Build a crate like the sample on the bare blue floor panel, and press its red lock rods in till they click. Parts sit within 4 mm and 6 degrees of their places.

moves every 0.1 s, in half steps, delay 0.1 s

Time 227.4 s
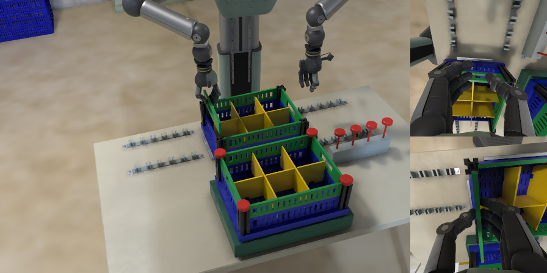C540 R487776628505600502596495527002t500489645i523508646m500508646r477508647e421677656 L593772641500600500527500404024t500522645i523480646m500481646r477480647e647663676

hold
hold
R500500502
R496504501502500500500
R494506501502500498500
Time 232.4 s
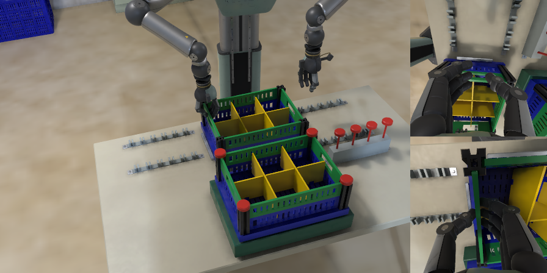C540 R486793628507600505595492529002t500489645i523508646m500508646r477508646e423686655 L593772641500600500527500404024t500522645i523480646m500481646r477480647e647662676

hold
hold
hold
Rt500514494i500490496m500493497r500490496 L504500491500490500500
R500496502t500501500i500499500m500499500r500499500 L509502475500478500500
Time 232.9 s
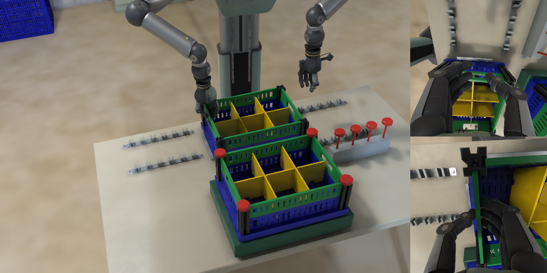C540 R486794628507600504596492529002t500489645i523508646m500508646r477508646e423686655 L593772640500600500527500404024t500522645i523480647m500481646r477480647e646662676

R500494502t500499500i500501500m500501500r500501500 L514504460500466500500
L519506447500458500500
R502494502t500500499i500500499m500501499r500501499 L520506439498450500500
R502490502t500500499i500501499 L521504437498448500500
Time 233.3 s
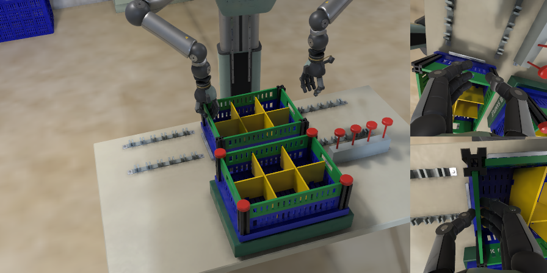C540 R485794628507600504595492529006t500486646i523510647m500510647r477510647e423686655 L597773630500600500553500415024t500522645i523480647m500481646r477480647e644665673

R500472502t500496499i500505499m500505499r500505499 L518504438498450500500
R500450502t500491499i500510500m500509500r500509500 L517504446498456500500
R504426503499500504500r500509501 L514502460500466500500
R509414504497500505500t500495500i500506501m500506501 L511500474500476500500e480502486
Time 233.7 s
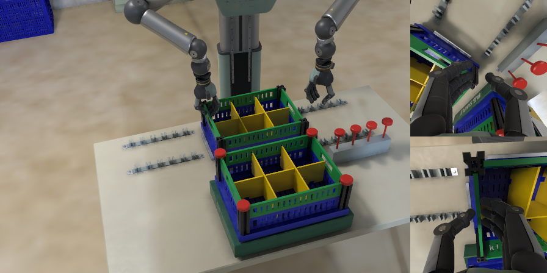C540 R486786628507600504596492529016t500482645i523516646m500516646r477515646e421681656 L601775617500600500579500439024t500522645i523480647m500481646r477480647e640669669

R518426503494500509500e523448486 L506500489e489500492
R520450504494500511500e537448479 L502498498498498500500e496500497
R514474503e527468485 L502500502
hold
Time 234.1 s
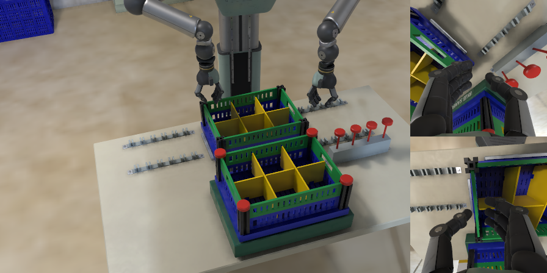C540 R488773628501600500596499529023t500478645i523520647m500519646r477519647e425673654 L602775614500600500584500445024t500522645i523480646m500480646r477480647e639668669

hold
hold
hold
hold
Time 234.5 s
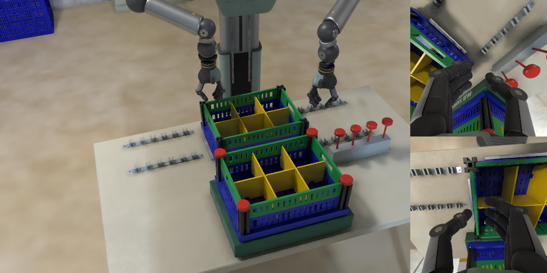C540 R489772628500600500596500529023t500478645i523520647m500520647r477519647e426672654 L602775614500600500583500445024t500522645i523480647m500480646r477480647e639668669

B500503499
B500512494
B501526487
R507496504500500502500 B502539481
